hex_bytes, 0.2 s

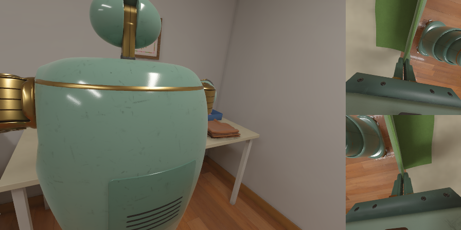R -102 429 869, -1 100 2, -52 -3 85, 4. L -322 428 742, -2 100 4, 52 4 -85, 4. Base. Camera 564, 3 31 95, 99 -11 0

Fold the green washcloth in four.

7F88A086D8E28077E8FFF7FE76D8697297F27E6FFF800800800
